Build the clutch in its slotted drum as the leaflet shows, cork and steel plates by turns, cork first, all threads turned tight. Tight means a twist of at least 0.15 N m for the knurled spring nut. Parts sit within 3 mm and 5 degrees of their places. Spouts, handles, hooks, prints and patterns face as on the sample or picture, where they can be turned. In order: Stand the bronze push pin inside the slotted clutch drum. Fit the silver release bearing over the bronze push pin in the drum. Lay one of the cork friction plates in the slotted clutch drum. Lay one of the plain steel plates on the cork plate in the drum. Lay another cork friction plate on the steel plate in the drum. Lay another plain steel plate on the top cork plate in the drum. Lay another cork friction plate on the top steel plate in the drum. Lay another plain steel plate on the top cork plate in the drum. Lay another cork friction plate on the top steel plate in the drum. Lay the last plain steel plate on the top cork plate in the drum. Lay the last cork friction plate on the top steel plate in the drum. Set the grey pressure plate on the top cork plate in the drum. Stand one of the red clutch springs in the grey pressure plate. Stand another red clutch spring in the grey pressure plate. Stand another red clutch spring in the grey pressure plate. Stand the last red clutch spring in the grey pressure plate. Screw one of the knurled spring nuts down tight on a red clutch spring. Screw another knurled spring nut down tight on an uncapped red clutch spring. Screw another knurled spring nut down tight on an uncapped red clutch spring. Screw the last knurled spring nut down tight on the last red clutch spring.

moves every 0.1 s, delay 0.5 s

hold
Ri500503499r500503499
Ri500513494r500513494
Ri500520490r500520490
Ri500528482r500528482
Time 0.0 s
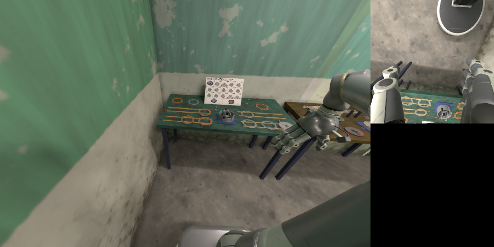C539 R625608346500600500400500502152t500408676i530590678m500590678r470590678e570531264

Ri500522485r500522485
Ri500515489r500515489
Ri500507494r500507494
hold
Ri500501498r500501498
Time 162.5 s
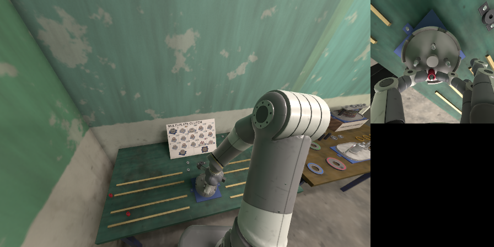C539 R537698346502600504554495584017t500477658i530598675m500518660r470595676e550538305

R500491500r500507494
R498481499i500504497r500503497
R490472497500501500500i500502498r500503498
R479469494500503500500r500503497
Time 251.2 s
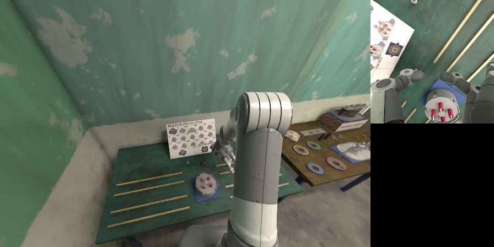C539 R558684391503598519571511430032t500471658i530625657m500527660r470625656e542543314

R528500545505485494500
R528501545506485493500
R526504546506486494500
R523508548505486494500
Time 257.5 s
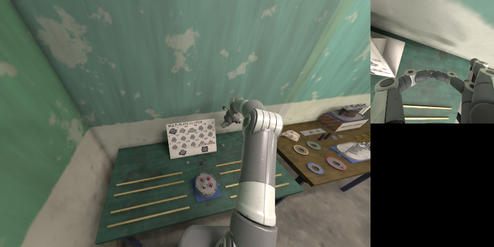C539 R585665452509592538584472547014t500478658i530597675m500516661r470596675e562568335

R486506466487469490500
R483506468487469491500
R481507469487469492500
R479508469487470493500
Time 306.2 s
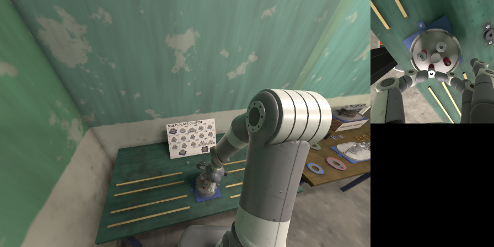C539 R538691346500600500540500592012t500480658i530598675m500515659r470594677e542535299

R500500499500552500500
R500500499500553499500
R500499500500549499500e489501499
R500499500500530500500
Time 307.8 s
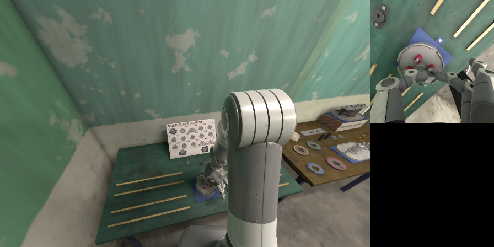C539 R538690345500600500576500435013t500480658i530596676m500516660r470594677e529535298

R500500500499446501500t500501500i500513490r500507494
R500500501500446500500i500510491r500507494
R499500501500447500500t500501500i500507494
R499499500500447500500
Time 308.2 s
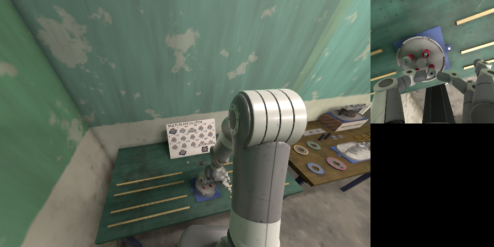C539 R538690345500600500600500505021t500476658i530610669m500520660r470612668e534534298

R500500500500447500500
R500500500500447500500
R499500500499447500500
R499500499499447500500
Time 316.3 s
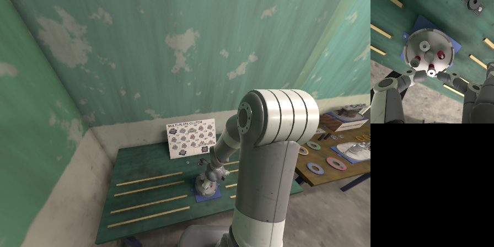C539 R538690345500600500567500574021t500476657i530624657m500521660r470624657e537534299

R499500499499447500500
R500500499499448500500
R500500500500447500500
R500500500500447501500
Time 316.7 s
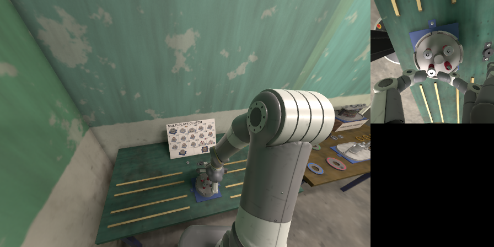C539 R537690346500600500491500600021t500476657i530624657m500521660r470624657e543534299

R500500499500447501500
R500500499500447500500
R500500499500447500500
R500500500500448500500
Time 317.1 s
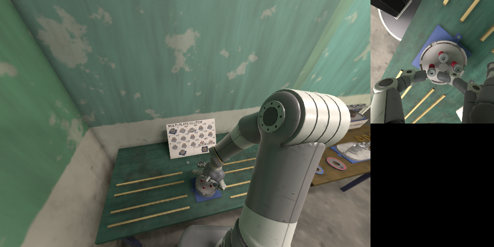C539 R537690345500600500422500562021t500476657i530624657m500521660r470624657e549535299

R501500500500447500500
R500500499500447500500
R500500499500447500500
R501500499500447500500
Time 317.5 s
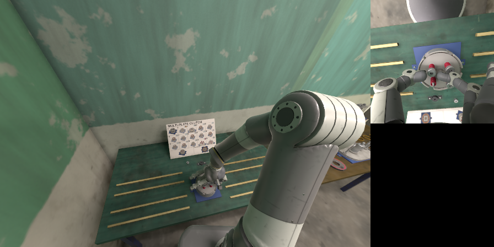C539 R537690345500600500401500485021t500476657i530624657m500521660r470624657e556536299

R501500500500451500500
R500500500500470500500
hold
hold
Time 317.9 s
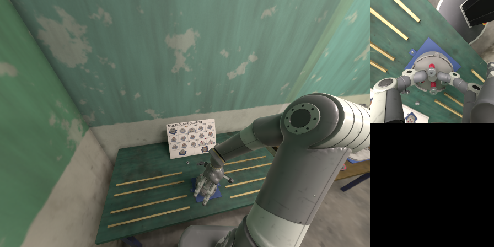C539 R537690345500600500443500418021t500476657i530624657m500521660r470624657e563538298

hold
R501501500t500504500m500496500
R500502500500501500500t500505500m500495500
R500502500500503500500
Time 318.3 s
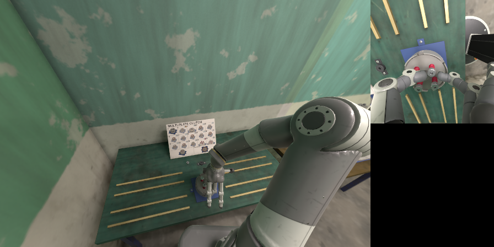C539 R537690345500600500498500400021t500476657i530624657m500521660r470624657e569540298

R500501500500507500500t500504500m500495500
R500500499500525500500t500498500m500495500
R499500500500544500500t500502498i500498502m500494497r500498502
R499501500500552500500t500506496i500495505m500489493r500493506
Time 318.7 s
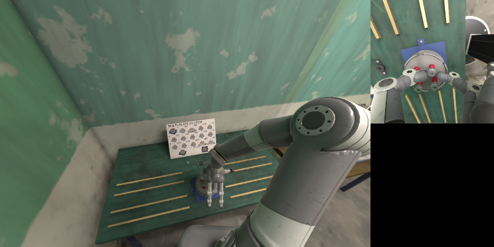C539 R537691345500600500497500400016t500478657i530624657m500518660r470624657e569540299

R500501501500553500500t500511494i500493506m500485490
R500500501500553500500i500492506m500485491r500492506
R500500501500554500500t500512495i500492506m500483491r500492506
R500500501500553500500i500492506r500492506
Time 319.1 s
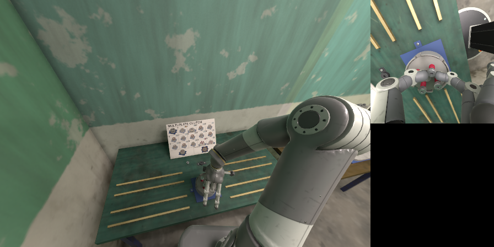C539 R537691345500600500470500405014t500479658i530624657m500515660r470624657e567540299

R500500501500553500500i500492505r500492505
R500500501500553500500t500511494i500492505r500492505
R500501501500553500500i500492505r500492505
R500501501500553500500i500492505m500482490r500492505
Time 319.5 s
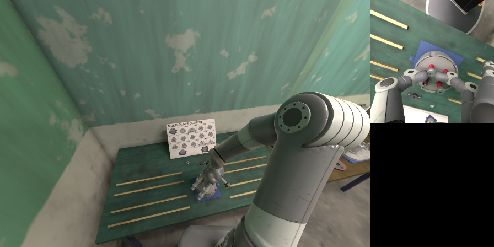C539 R537691345500600500410500457013t500479658i530616664m500516660r470617663e560537299

R501501500500553500500i500492505r500492505
R501501500500553500500
R501500500500553500500
R501500500500552500500
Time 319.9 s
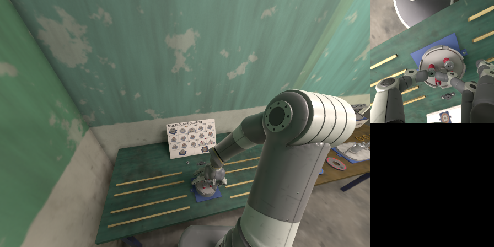C539 R537691345500600500407500536013t500480658i530607670m500516660r470607670e553536299

R501500500500552500500
R501500500500553500500
R501500500500553500500e490500500
R501500499500553499500
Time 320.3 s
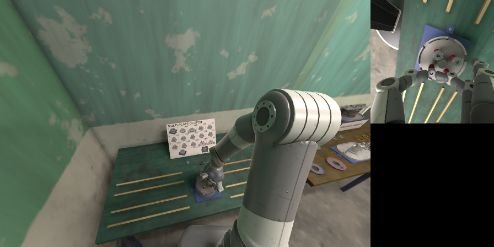C539 R537691346500600500463500593013t500480658i530599675m500516660r470599675e547535299

R501500499500553499500
R500500499500553500500
R500500499500553500500
R500500499500552500500
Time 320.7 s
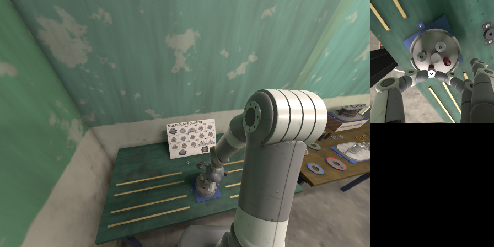C539 R538691346500600500542500591013t500479658i530599675m500516661r470598676e541535299

R500500499500552500500
R500500499500553499500
R500500499500553499500
R500500499500553500500
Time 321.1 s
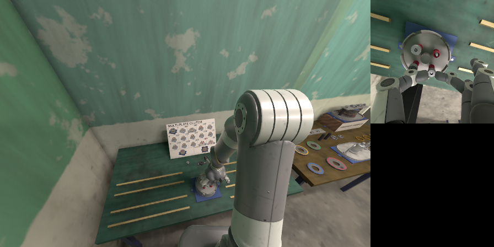C539 R538691345500600500595500532013t500479658i530598675m500516661r470598676e536535299

R500500499500553500500e489502501
R499500500500553500500
R499500500500549500500
R500500500500530500500
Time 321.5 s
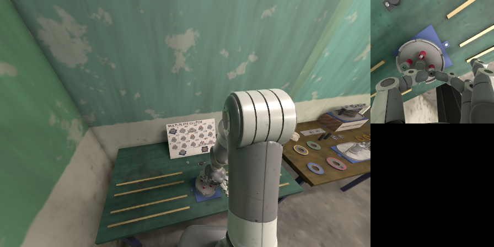C539 R538691345500600500588500453013t500479658i530598675m500516661r470598676e530535299

R500500500500510500500
hold
hold
R500499500t500506497m500491495
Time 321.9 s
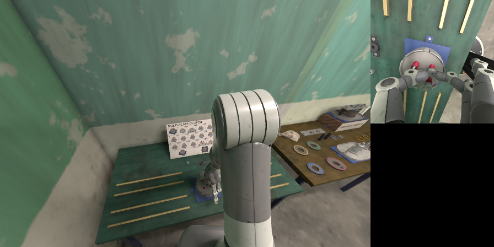C539 R537691345500600500527501404013t500479658i530598675m500516661r470598676e524535299

R500498500500498500500t500499500m500499500
R500497500500497500500t500498500m500501500
R500498500500493500500t500497500m500503500
R500499500500475500500t500495500m500505500
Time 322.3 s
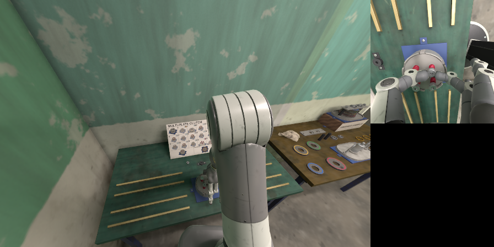C539 R537691345500600501509501400013t500479658i530598675m500516661r470598676e521536299

R501500500499456500500t500497500i500510494m500505500r500510494
R501500501500448500500t500499500i500515491r500515491
R501500501500446500500i500520487m500502499r500516490
R501500500500447500500i500514490r500515490
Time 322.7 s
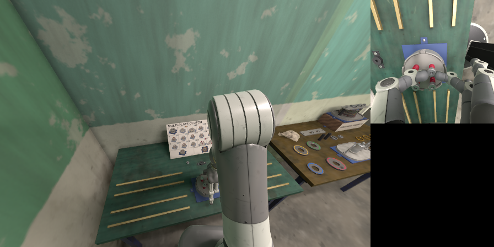C539 R537690345500600501513501401014t500479658i530598675m500516661r470598676e522536298

R500500500500447500500i500510492r500512491
R500500500500447500500t500501500i500505495r500509492
R500500501500447500500r500506495
R500500501499447500500i500505496
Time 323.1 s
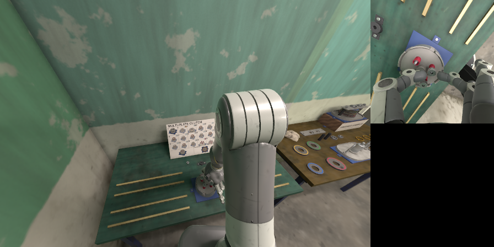C539 R538690345500600500571500429022t500475658i530609669m500521661r470608670e526535298

R500500500499447500500r500505496
R500500500500447501500r500503497
R499500500500447501500i500505496
R499500500500447500500
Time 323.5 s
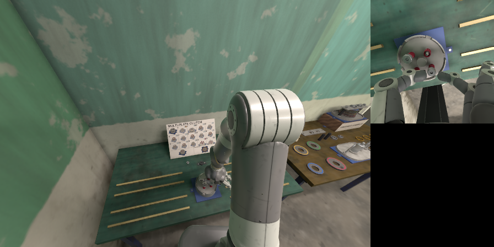C539 R538690345500600500599500514022t500476658i530618663m500522660r470621661e533534298

R499500501500447500500
R500500500500447500500
R500500500500447500500
R499500500499447500500
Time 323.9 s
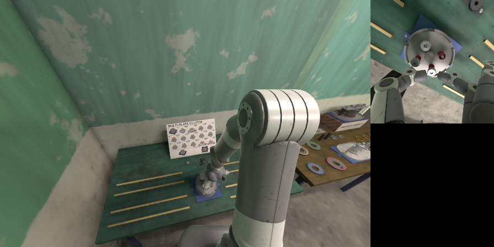C539 R538690345500600500565500576022t500477658i530622660m500522660r470624657e537534299

R499500500499448500500
R500500499500448500500
R500500499500447500500e517502499
R500500499500447500500
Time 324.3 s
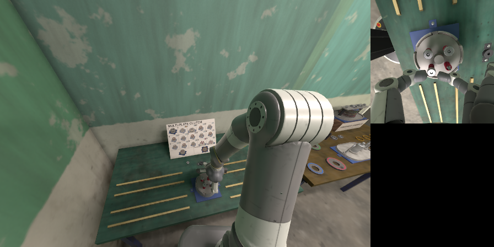C539 R537690345500600500489500599022t500477658i530625657m500522660r470625657e543534299

R500500500500447501500
R500500499500447501500
R500500499500447500500
R500500499500447500500
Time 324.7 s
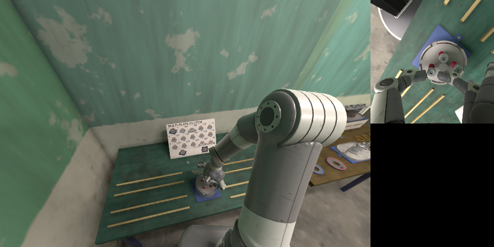C539 R537690345501600500421500561022t500477658i530625657m500522660r470625657e548535299

R500500500500447500500
R501500500500447500500
R501500500500447500500
R501500499500447500500
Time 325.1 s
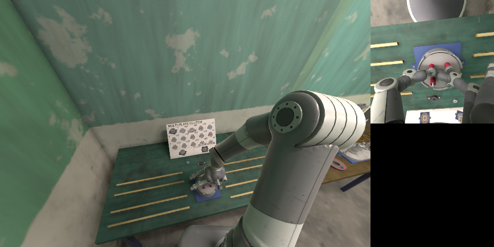C539 R537690345500600500401500483022t500477658i530625657m500522660r470625657e556536298

R501500500500451500500
R500500500500470500500
hold
R499500500500499500500
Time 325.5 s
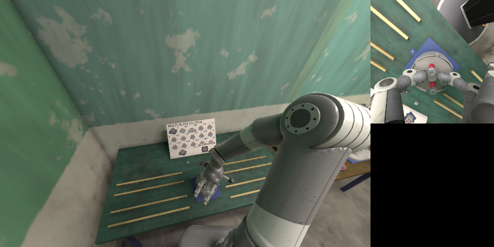C539 R537690345500600500445500416022t500477658i530625657m500522660r470625657e563538298

hold
hold
R500501500500501500500t500504499m500496500
R500503499500502500500t500505499m500495500
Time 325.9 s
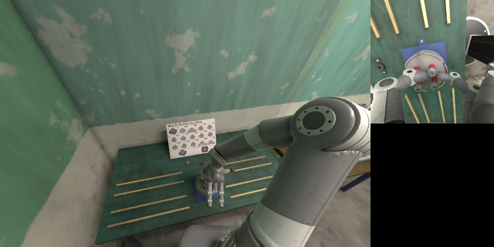C539 R537690345500600500500500400022t500477658i530625657m500522660r470625657e569540298

R500503499500503500500t500505500
R500501500500507500500t500501500m500495500
R500500499500524500500t500498500m500495500
R500500499500542500500t500499499m500499500
R500500500500550500500t500507496i500497503m500490494r500496503
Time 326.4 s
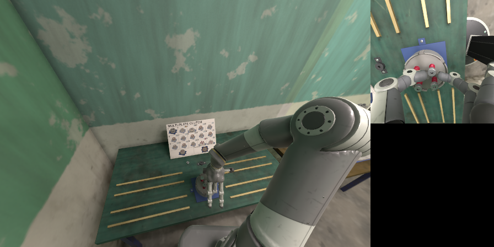C539 R537690345500600500500500400021t500477658i530625657m500521660r470625657e569540299

R499500501500551500500t500507497i500494505m500492495r500493506
R500500501500551500500t500508496i500494505m500490494r500493506
R500500501500551500500t500509496m500488494r500494505
R500500501500551500500i500495504m500487493r500493505
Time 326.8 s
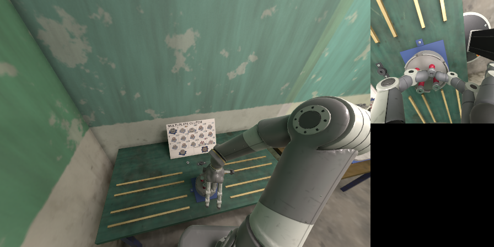C539 R537691345500600500481500402013t500479658i530625657m500516660r470625657e567540299

R500500501500551500500t500509496i500494504r500494504
R500500501500550500500i500494504m500485492r500494504
R500500501500550500500t500510495i500495503
R500500501500550500500i500496503m500484491r500497502
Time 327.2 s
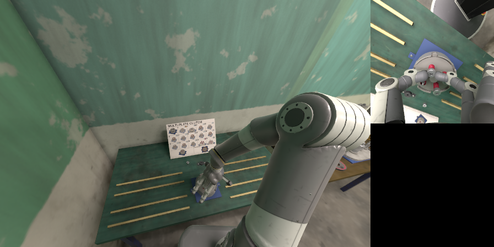C539 R537691345500600500413500451013t500479658i530619662m500515660r470619662e558537299

R501500501500551500500
R501500501500551500500t500511494i500496502m500483490r500497502
R501500500500550500500i500497502m500482489
R501500500500550500500
